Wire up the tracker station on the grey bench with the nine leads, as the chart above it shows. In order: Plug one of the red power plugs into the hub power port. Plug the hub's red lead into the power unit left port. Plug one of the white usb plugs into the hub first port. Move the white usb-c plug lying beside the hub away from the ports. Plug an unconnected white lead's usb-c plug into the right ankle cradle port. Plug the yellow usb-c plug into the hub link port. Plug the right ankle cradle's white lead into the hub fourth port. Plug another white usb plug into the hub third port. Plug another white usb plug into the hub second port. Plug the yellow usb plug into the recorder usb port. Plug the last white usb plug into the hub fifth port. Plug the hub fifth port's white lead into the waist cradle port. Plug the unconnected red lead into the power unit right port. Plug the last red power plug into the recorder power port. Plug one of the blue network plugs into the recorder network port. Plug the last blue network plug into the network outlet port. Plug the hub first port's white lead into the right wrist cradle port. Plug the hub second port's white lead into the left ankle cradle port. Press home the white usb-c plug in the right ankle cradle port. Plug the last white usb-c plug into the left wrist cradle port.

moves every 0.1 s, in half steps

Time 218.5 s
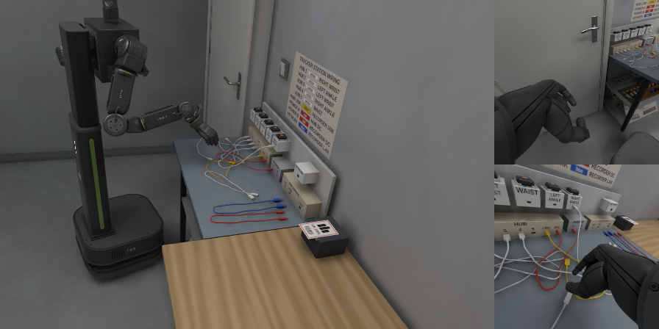C530 R484688622523591534582501443008t513525604i513554605m505537563r492534556l482533550e384662592 L367666768516585450405500470014t514480590i514442591m506463562r492466556l482467550e279637741

R474534378
R482542414
R489538452
R494526478
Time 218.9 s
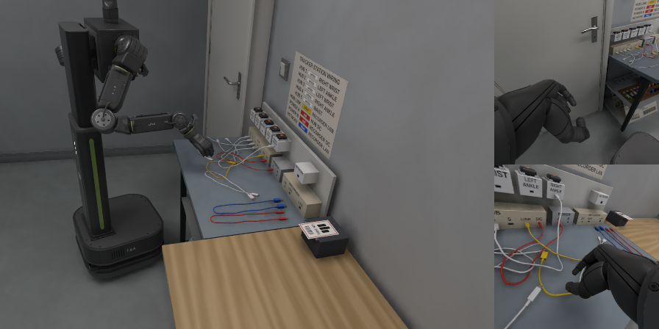C530 R480694604523591534583501444008t513525604i513554605m505537563r492534556l482533550e377656586 L367666768516585450405500470014t514480590i514442591m506463562r492466556l482467550e279637741

hold
hold
hold
R500502500
hold
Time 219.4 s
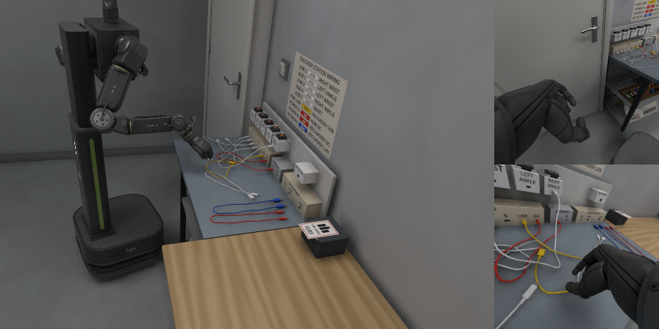C530 R480696603523591534582500443008t513525604i513554605m505537563r492534556l482533550e376656586 L367666768516585450405500470014t514480590i514442591m506463562r492466556l482467550e279637741

R501506508500498500500t500501500i500499500
R503514522500492500500
R504530538501488498500e509506504
R506548552501482498500
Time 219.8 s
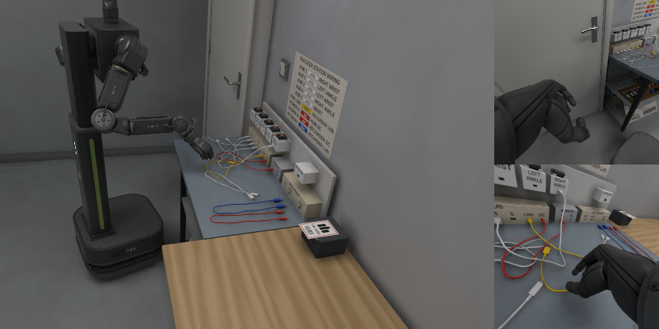C530 R480698607522591534584500447006t513526604i513553605m505537563r492534556l482533550e377657587 L367666768516585450405500470014t514480590i514442591m506463562r492466556l482467550e279637741

R506558552500482500500
R504556538
R502544524
R500530510
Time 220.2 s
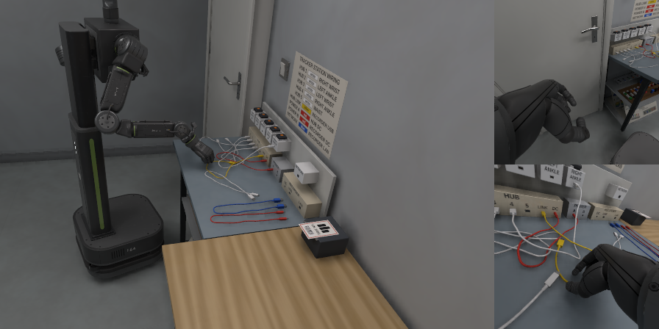C530 R481706613519591536588500452006t513526604i513553605m505537563r492534556l482533550e379659589 L367666768516585450405500470014t514480590i514442591m506463562r492466556l482467550e279637741

R499518504t500501500i500499500
R500510500t500506498i500494498m500500499r500500499l501500499
Rt500502500i500498500m500499500r499500500l501500500
Rt500503499i500497499r500500499
Rt500506498i501493498m500500498r500500498l500500498
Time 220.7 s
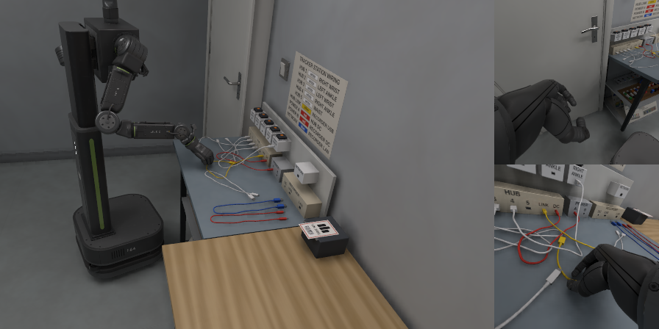C530 R481708613519591536588500453001t513529604i513549605m505536562r491534555l482533550e379659589 L367666768516585450405500470014t514480590i514442591m506463562r492466556l482467550e279637741

Rt501509497i502490497m500500497
Rt501510497i502491497r500500497
Rt501508497i501493497m500500497l501500498
R500500500t501508498i501493497r500500498
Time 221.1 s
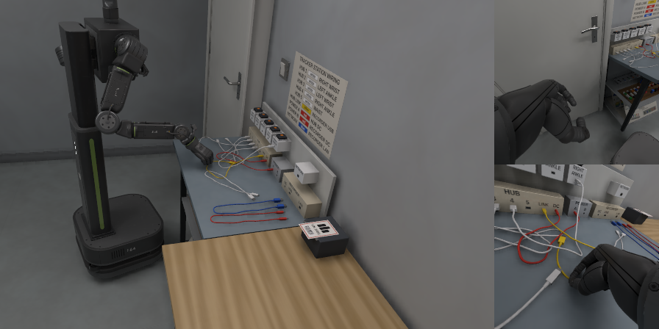C530 R481708613519591536588500452000t513535602i514543603m505536558r492534552l483533547e379659590 L367666768516585450405500470014t514480590i514442591m506463562r492466556l482467550e279637741

Rm500500497r500500498l501500498
Rt501508497r500500498l500500498
Rt501509497i501492497m500500497r500500498
Rr500500498l500500498
Rm500500498r500501498l500501498
Ri502490496m500501498
Rt501509496
Rr500501499l500501499
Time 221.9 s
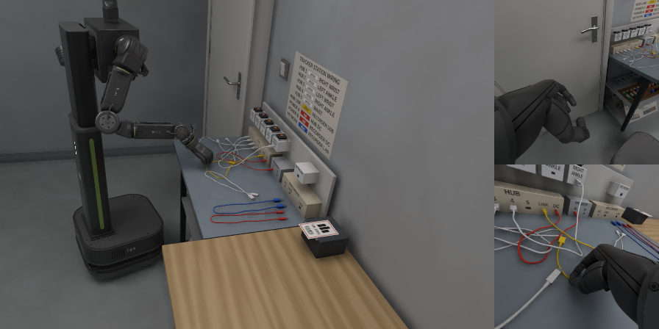C530 R481708613519591536588500452000t513536603i515543604m506537554r492534548l482534543e379659590 L367666768516585450405500470014t514480590i514442591m506463562r492466556l482467550e279637741

hold
R502502501
Rr499501500
hold
Rt501507498i500492497
Rt501503500i500497499
Rt501504499i500495498
Rt501506498i501492497
R501502498t502509497i502490496
R500502497t502510496i502489495
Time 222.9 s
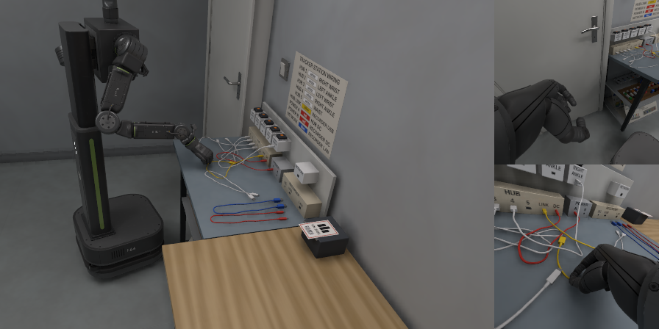C530 R481708613519591536588500452000t512536603i514543604m506538553r491536547l482535543e379659590 L367666768516585450405500470014t514480590i514442591m506463562r492466556l482467550e279637741

R496502492500498500500
R487502480500496500500
R477502468500492500500
R469502454500486500500
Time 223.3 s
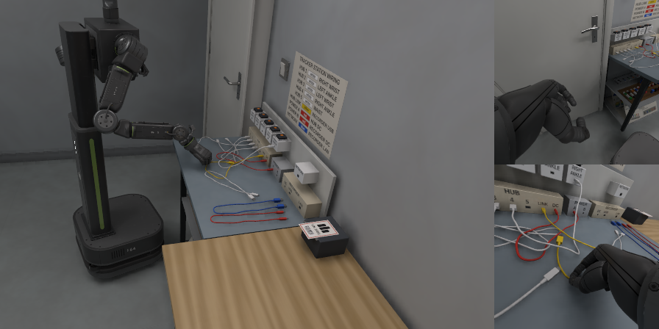C530 R479708610519591536589500455000t513536603i514543604m506538553r491536547l482535543e378657587 L367666768516585450405500470014t514480590i514442591m506463562r492466556l482467550e279637741

R465502446500482500500
R464502441500480500500
R465502436500478500500
R468502433500476500500
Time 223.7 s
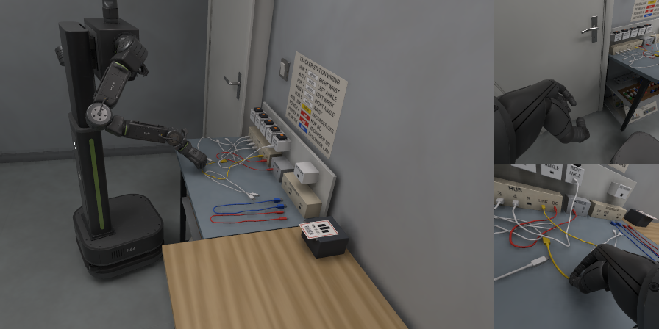C530 R473708602515591538593500464000t513536603i514543604m506538553r491536547l482535543e375648577 L367666768516585450405500470014t514480590i514442591m506463562r492466556l482467550e279637741

R470502433500476500500
R473502432500478500500
R475502434500482500500
R479502444500486500500
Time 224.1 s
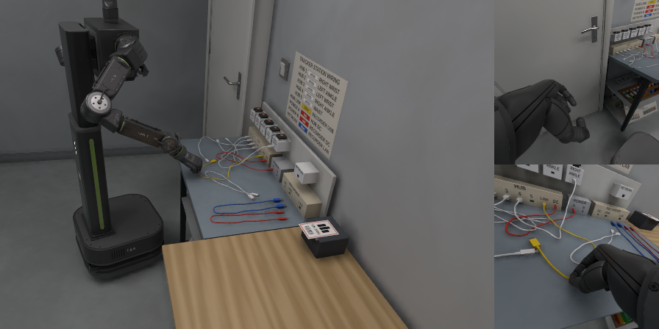C530 R469708592511591540597500475000t513536603i514543604m506538553r491536547l482535543e378633565 L367666768516585450405500470014t514480590i514442591m506463562r492466556l482467550e279637741

R484502458500490500500
R492502474
hold
hold
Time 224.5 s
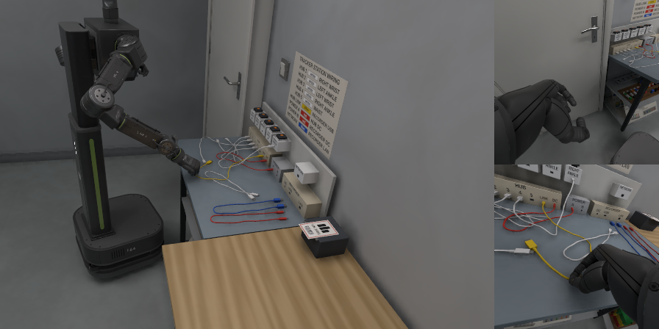C530 R467708588509591540598500478000t513536603i514543604m506538553r491536547l482535543e382625560 L367666768516585450405500470014t514480590i514442591m506463562r492466556l482467550e279637741

R500502497
hold
hold
R501502496499504502500
R503502492499510502500
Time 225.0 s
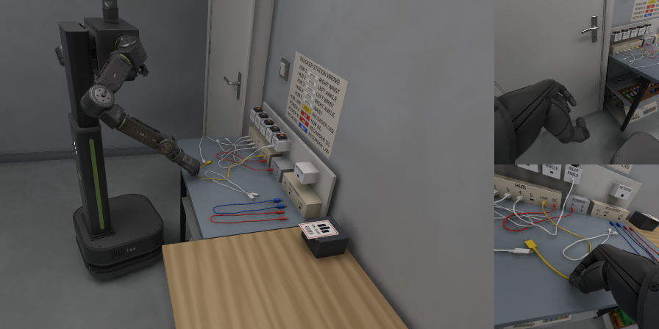C530 R467708587509591540598500478000t513536603i514543604m506538553r491536547l482535543e382625560 L367666768516585450405500470014t514480590i514442591m506463562r492466556l482467550e279637741

R507502488500520500500
R509502484500530500500
R510502483500538500500
R510502483500542500500
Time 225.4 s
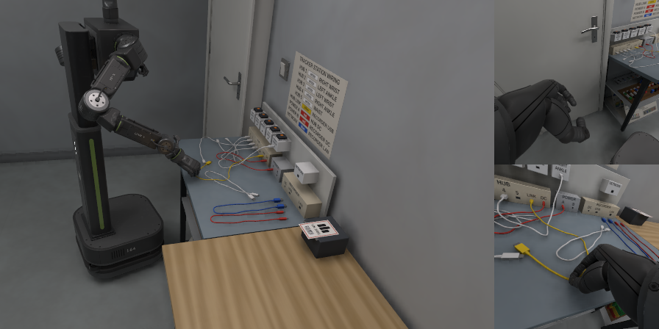C530 R469708585514591539594500466000t513536603i514543604m506538553r491536547l482535543e376633565 L367666768516585450405500470014t514480590i514442591m506463562r492466556l482467550e279637741

R509504482500542500500t501509497i502491496r500501499
R508504483500542500500t501510496i502489495
R509504484500534500500
R508504486500526500500t501510496
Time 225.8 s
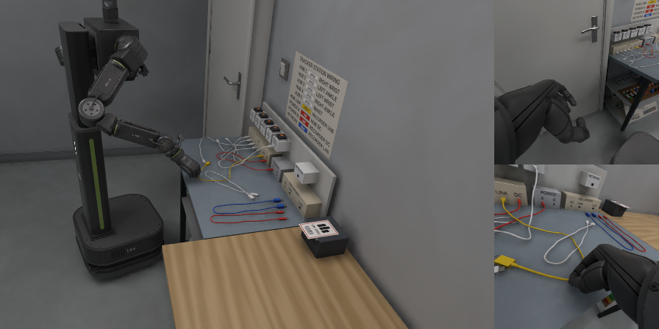C530 R470708583522591535584500447000t513536603i514543604m506538553r491536547l482535542e370644576 L367666768516585450405500470014t514480590i514442591m506463562r492466556l482467550e279637741

R507502490499516502500t501503498i501497498m500500502r500500501l500500501
R505500494t500488501i499512501m500500504r500498504l500499502
R504498498t500479501i499522501m500499508r500497506l501498505
R503492500t499478501i498523501r500498506l501498506
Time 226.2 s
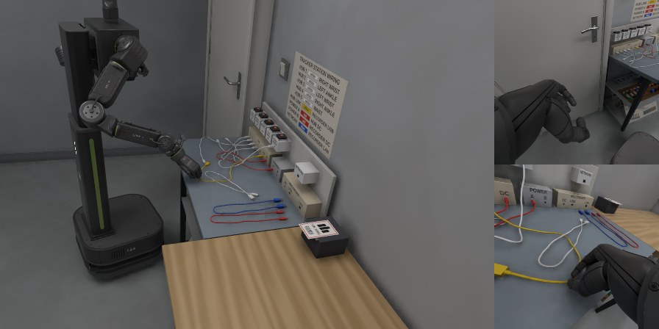C530 R471708581524591533581500441005t513527604i514553605m506537558r491534550l482534545e369647579 L367666768516585450405500470014t514480590i514442591m506463562r492466556l482467550e279637741

R502480507t499481500i498518500e496494495
R505464516t499491500i499507500m500500502r500501503e496492495
R513446540t500499500i500500501r500500502l500500501
R519434562i500497501
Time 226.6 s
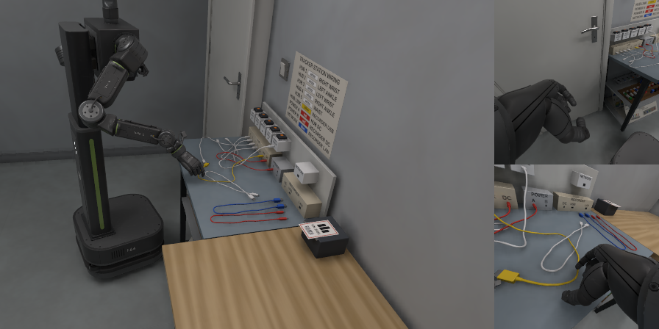C530 R471705583524591533581500441030t512510604i512569605m506536562r491534555l482533549e369647579 L367666768516585450405500470014t514480590i514442591m506463562r492466556l482467550e279637741

R521440566t500503500
R518452559
R513470540
hold
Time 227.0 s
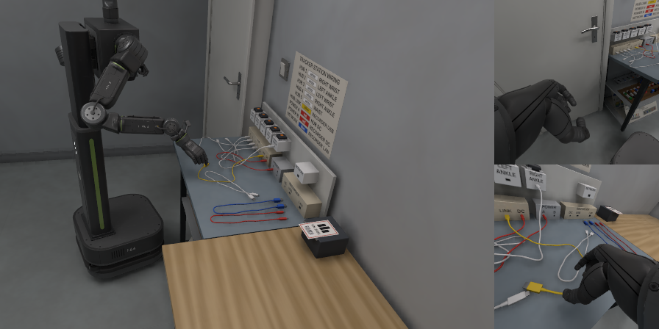C530 R474696593524591533580500441026t512513604i512566606m506536562r491534556l482532550e370650582 L367666768516585450405500470014t514480590i514442591m506463562r492466556l482467550e279637741

hold
hold
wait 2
Rt500497501i500503500
Rt500490501i500511500
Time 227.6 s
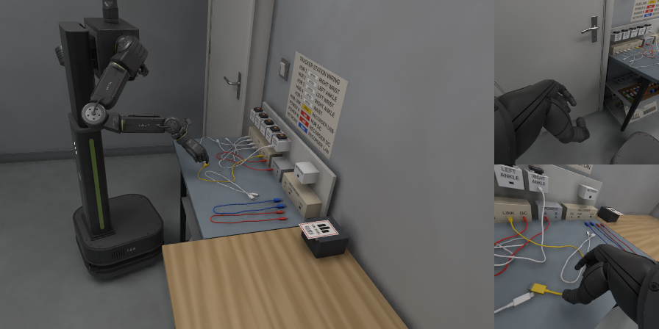C530 R475695594524591533581500441029t512511605i512568606m506536562r491534556l482532550e371650582 L367666768516585450405500470014t514480590i514442591m506463562r492466556l482467550e279637741

Rt500483500i500518499
Rt501481499i501518498
Rt501486498i501512498
hold
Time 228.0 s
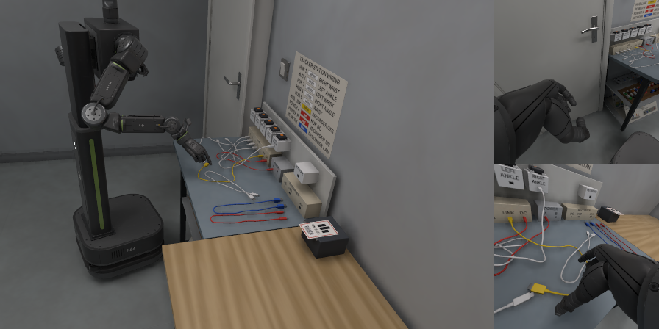C530 R474695594524591533581500441058t513492604i513588604m506536562r491534556l482532550e371650582 L367666768516585450405500470014t514480590i514442591m506463562r492466556l482467550e279637741

hold
hold
R506506505501492498500t500507501i500497501
R512512511504484495500t500511498i500492501
R520520517508470493500t500514493i500489497
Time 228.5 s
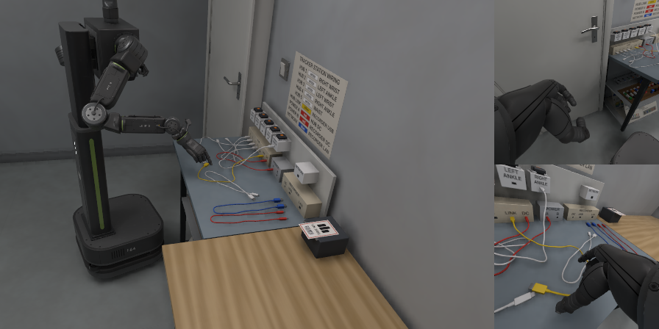C530 R475695594524591534582500443052t513496604i513585605m506536562r491534556l482532550e371650581 L367666768516585450405500470014t514480590i514442591m506463562r492466556l482467550e279637741

R524524521512460494500t500513487i500489491
R526524519512460494500t500511489i500489487
R522518514511466496500t500510493i500490490
R514512511t500510497i500490495
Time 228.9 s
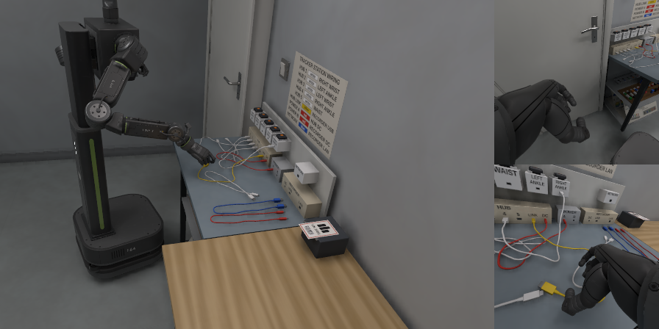C530 R478699597519588543591500459030t514511592i513570594m506536562r491534556l482532550e377643572 L367666768516585450405500470014t514480590i514442591m506463562r492466556l482467550e279637741

Rt500505499i501491499
Ri500495500
Ri500497500
R500500500i500499500
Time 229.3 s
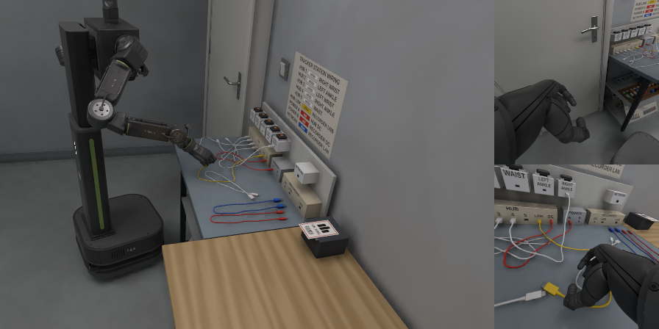C530 R479700599517587546594500465019t513517590i514561591m506536562r491534556l482532550e380642570 L367666768516585450405500470014t514480590i514442591m506463562r492466556l482467550e279637741

Rt500501500
R500502503i500496499r500500499
R499508514i500499500r500500499
R496520529i500501500r501500500
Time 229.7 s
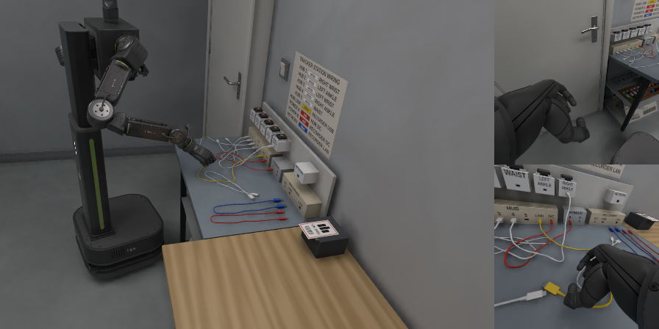C530 R479700599517587546594500465016t513518590i514558591m506536562r491534555l482532550e380642571 L367666768516585450405500470014t514480590i514442591m506463562r492466556l482467550e279637741

R492538544r500500501
R492554551
R493558542
R497552528
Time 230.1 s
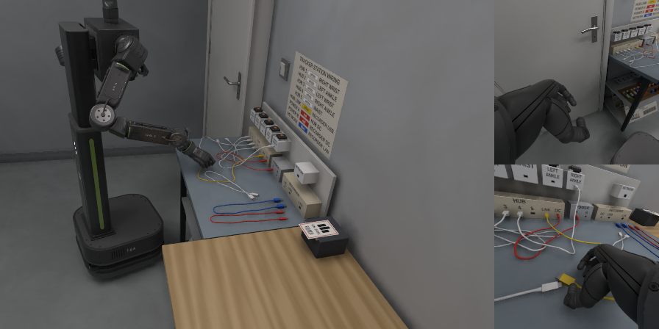C530 R478708606517587546594500465017t513518590i514560591m506536562r492534556l482532550e379648576 L367666768516585450405500470014t514480590i514442591m506463562r492466556l482467550e279637741

R498538513
R499524504
hold
hold
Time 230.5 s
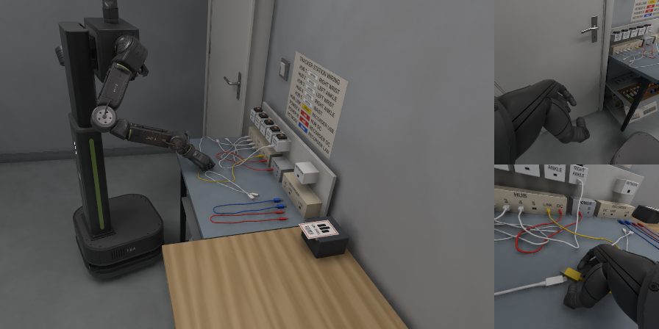C530 R478711607517587546594500465017t514519590i514560591m506536562r492534556l482532550e379651579 L367666768516585450405500470014t514480590i514442591m506463562r492466556l482467550e279637741

hold
Rt501504501i501495501
Ri500496501
Ri500495500
Rt500503500i500495500
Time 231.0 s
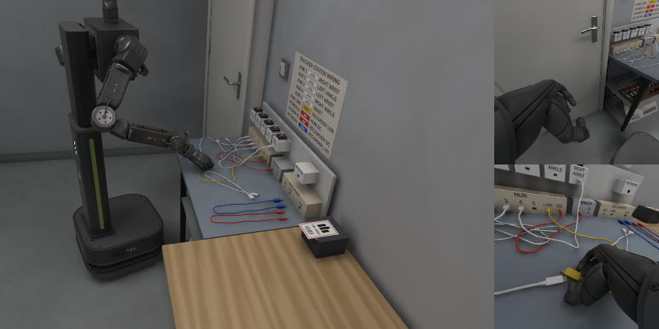C530 R478711607517587546594500465012t515522591i514556592m506536562r492534556l482532550e379651579 L367666768516585450405500470014t514480590i514442591m506463562r492466556l482467550e279637741

Ri501495500
Rt499503500i500495500
Rt499503500i500495500
Rt499504500i500495500
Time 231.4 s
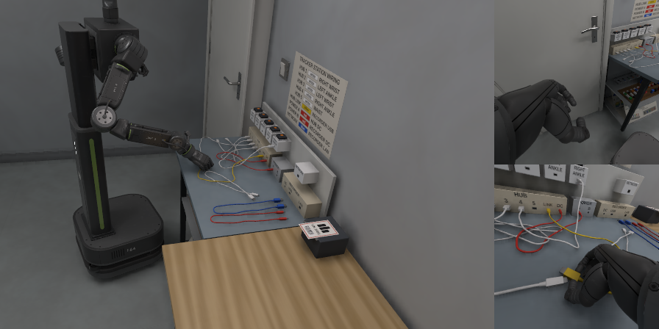C530 R478711607517587546594500465007t515524591i515550592m506536562r492534556l482532550e379651579 L367666768516585450405500470014t514480590i514442591m506463562r492466556l482467550e279637741

Rt500503498i501497498r500500499
Rt500507496i501493495m500500498r500500497l500501498
Rt501511495i502490494m500500497l501500498
R500502500r500500497l501500498
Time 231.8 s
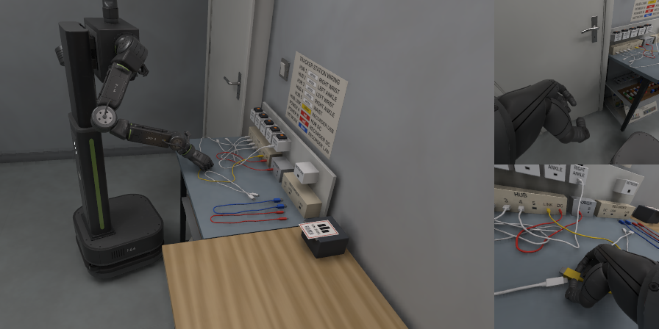C530 R478711607517587546594500465005t515525590i515550591m506537560r492534554l482533548e379651579 L367666768516585450405500470014t514480590i514442591m506463562r492466556l482467550e279637741

Rt500511495i502488494m500500497l501500498
Rr500500498
Rm500500497r500500498l500500498
hold
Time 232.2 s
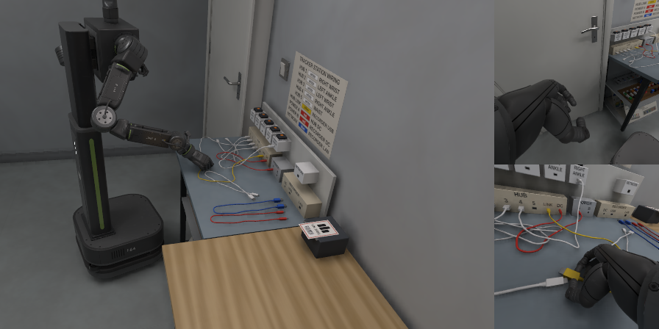C530 R478711607517587546594500465005t515525590i516550592m506537558r492533551l483533546e379651579 L367666768516585450405500470014t514480590i514442591m506463562r492466556l482467550e279637741

Rt501511495m500500497r500500498l500500498
hold
hold
R500498500t502517491i503483489m500501499r500501499l500501499
R500490500t503521488i504480485m500501499r500501499
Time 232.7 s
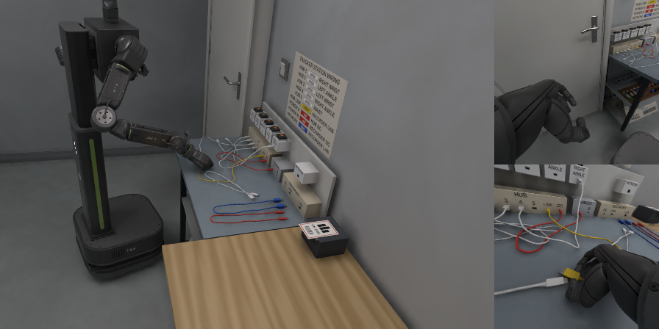C530 R478711607517587546594500465005t515525590i516550592m506537554r492533549l482533544e379651579 L367666768516585450405500470014t514480590i514442591m506463562r492466556l482467550e279637741

R500474500t502522487m500501499r500501499
R502454501t502519490i504482488m500501499r500501499l500501499
R504428508498502499500t501514493i503486492m500501498r500501498
R510410517500508500500t500511495i502488494e494496498
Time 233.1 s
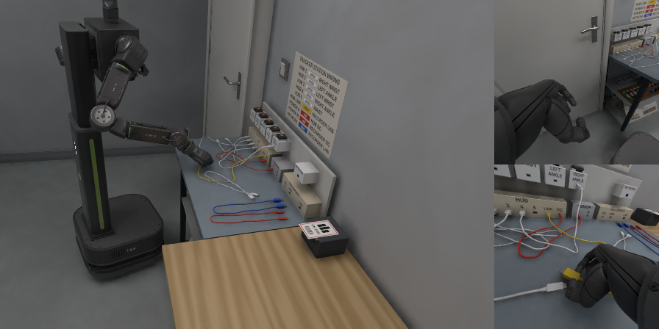C530 R478706608517587546594500465006t516525591i515549592m506538553r492535548l482535543e378650578 L367666768516585450405500470014t514480590i514442591m506463562r492466556l482467550e279637741

R517400530500516500500r500501499
R524398541501526498500t501514493i503486491m500499501
R530402553501534498500t502516492i504485490
R534406558501538498500t502518490i504483488
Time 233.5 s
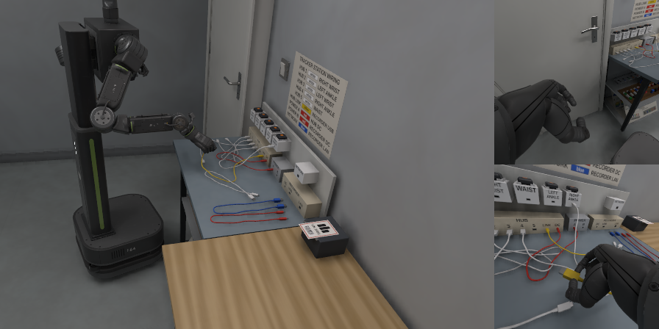C530 R481691613522587543589500455006t515525591i515549592m506538552r492536547l482535543e378654583 L367666768516585450405500470014t514480590i514442591m506463562r492466556l482467550e279637741

R536410562501540498500t502520489i504481486
R536414562501536498500t502522487i505479484
R530428553503528500500t502523486i505479483
R524444541503520500500t503523486e560528537
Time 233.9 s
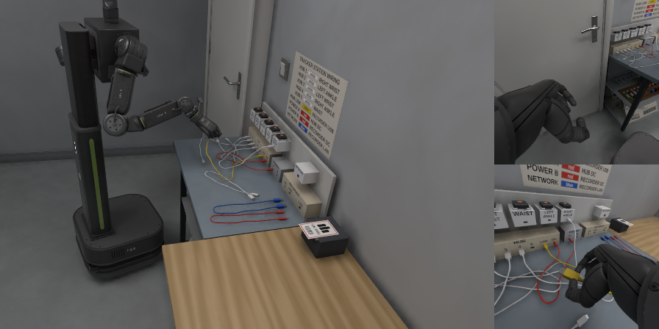C530 R487677622531587539579499438005t515526591i515549592m506538553r492536547l482535543e387664594 L367666768516585450405500470014t514480590i514442591m506463562r492466556l482467550e279637741

R515466524
R507482510500506500500t503521487i505480484
R502494504t501517491i503484489m500501499r499501499l500501500
Rt500512494i502488492l500501499
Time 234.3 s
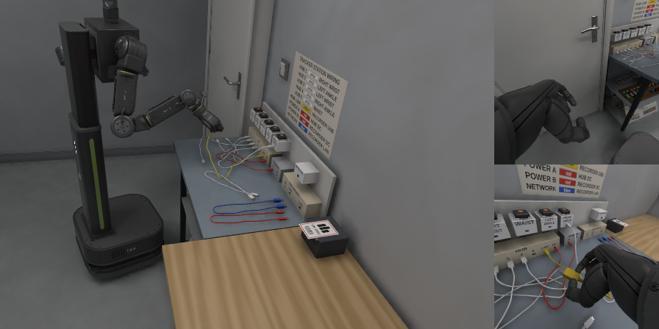C530 R489673625533587538575500434005t516525591i515549592m506538553r492536547l482535542e392665597 L367666768516585450405500470014t514480590i514442591m506463562r492466556l482467550e279637741

Rt500511495i502489493
hold
Rt502511495r500500501l500499501
B500498500
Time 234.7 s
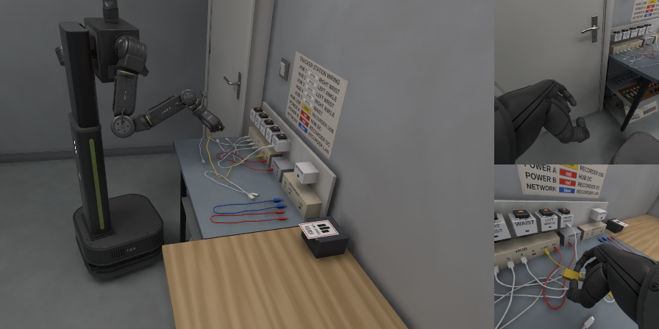C530 R489673625533587538575500434006t514526591i517549592m506539552r491536546l481536542e392665597 L367666768516585450405500470014t514480590i514442591m506463562r492466556l482467550e279637741

B498491500
B495481500
B492470500
B489460500
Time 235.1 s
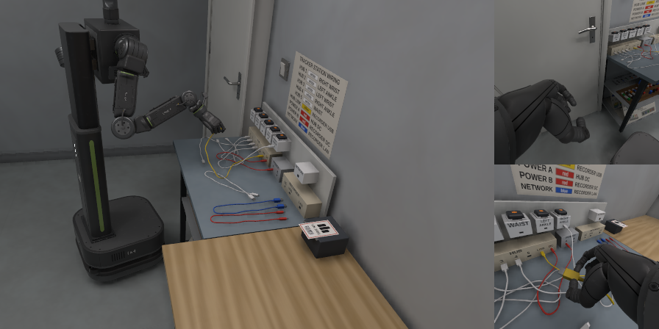C530 R490673621533587537575499434006t515526591i517549592m506539552r491536547l481535543e394665590 L369666764516585449405500470014t514480590i514442591m506463562r492466556l482467550e281637734

B486451499
B484444499
B483439499
B483435499
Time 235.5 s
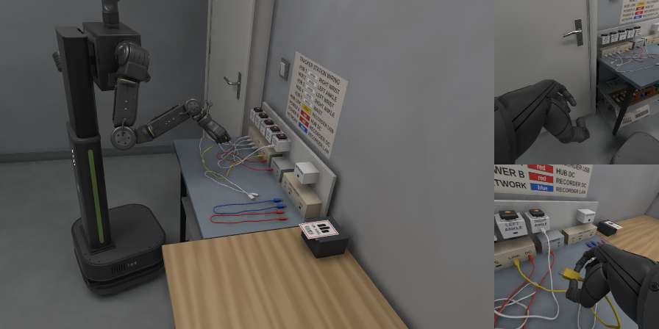C530 R498673596533587537575500434006t515525591i517549592m506539552r491536547l481535543e401665567 L377666739516585450405500470014t514480590i514442591m506463562r492466556l482467550e288637712

B482433499
B482433499
Rt503511495m500499501 B482435499
B483438499
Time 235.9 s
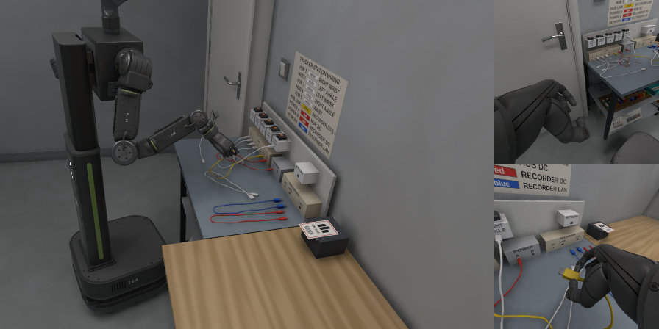C530 R505673571533587537575500434006t515525591i517549592m506539552r491536547l481535543e410665540 L385666714516585450405500470014t514480590i514442591m506463562r492466556l482467550e297637685

B484443500
B487451500
B489459499
B491469499
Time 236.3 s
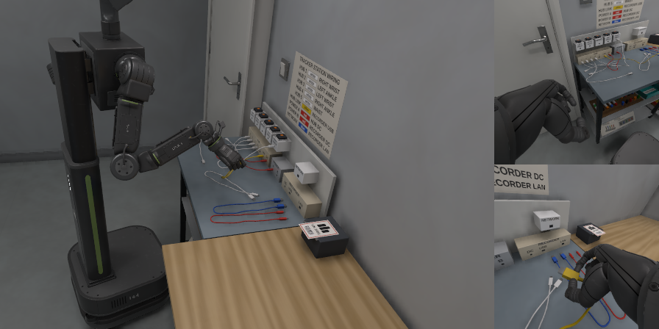C530 R513673546533587538575500434005t516525591i517549592m506538553r491536547l481535543e416665519 L393665689516585450405500470014t514480590i514442591m506463562r492466556l482467550e303637664

B494479500
B498490500
hold
hold
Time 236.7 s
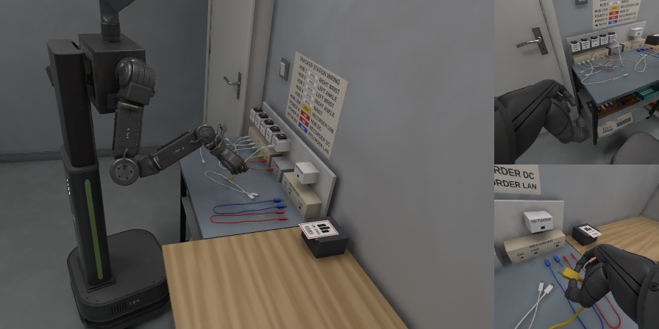C530 R515673541533587537575500434005t516525591i517549592m506538553r491536547l481535543e418665513 L394666684516585450405500470014t514480590i514442591m506463562r492466556l482467550e305637658

hold
hold
hold
R504504498
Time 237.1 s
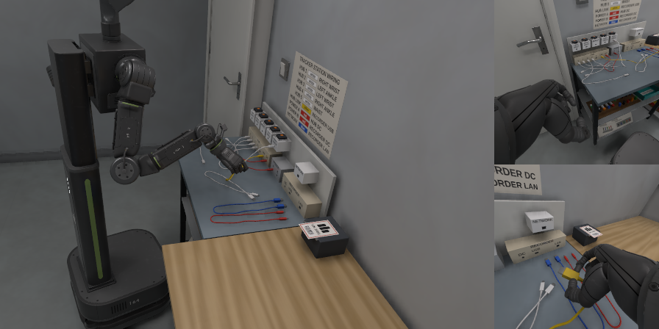C530 R514673541533587537575500434006t516525591i517549592m506538553r491536547l481535543e418665513 L394666685516585450404500470014t514480590i514442591m506463562r492466556l482467550e305637658

R510510503500502500500
R526524509500508500500
R544540515500514500500
R564560521500522500500
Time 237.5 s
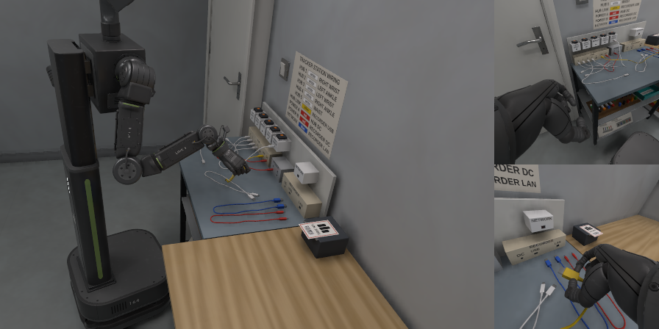C530 R517675542534587537574500432005t516525591i517549592m506538553r491536547l481535543e420667516 L394666685516585450404500470014t514480590i514442591m506463562r492466556l482467550e305637658

R581576526501530498500t503512495i501487492
R591586528501538498500t503515493i502485490
R594590531501542498500t503517492i503484489e574520598
R595590534501544498500t502520490i504483488e580512600
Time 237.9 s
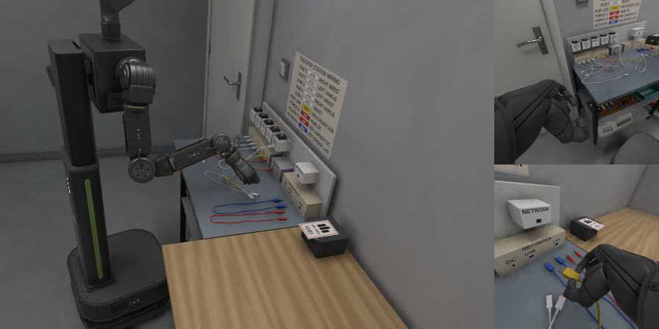C530 R531688546540586530560501420006t518525591i515549592m506538553r491536547l481535543e429671529 L394666685516585450405500470014t514480590i514442591m506463562r492466556l482467550e305637658

R598588533500546497500t502522488i505481486e588500599
R602582534500544497500t502523486i506479484
R605574534500540497500
R600558530500532497500
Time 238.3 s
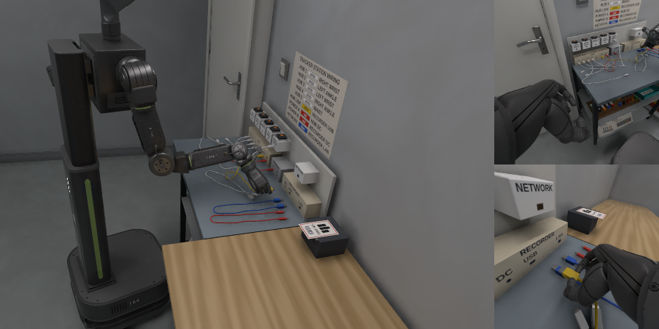C530 R547702551547586520539500408005t518525591i515549592m506538553r491536547l481535543e444670544 L394666685516585450405500470014t514480590i514442591m506463562r492466556l482467550e305637658

R590542527501522498500t501523486e602462551
R567524520e580466523
R543512512500506500500e555474504
Re531486496
